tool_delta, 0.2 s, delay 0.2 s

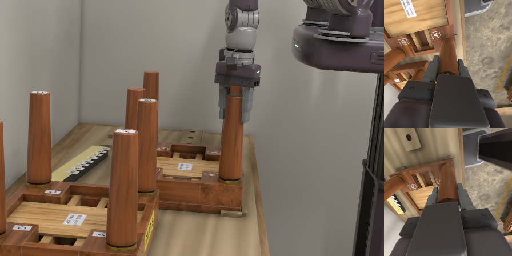R 136 300 1763, 0 100 0, 100 0 -8, 45. L 119 302 1471, 0 100 0, 91 0 -43, 45. Base. Camera 1391, 1 22 97, 100 -6 0

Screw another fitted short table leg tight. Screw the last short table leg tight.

R501499501500500582485 L499500500500500583485 B500500500
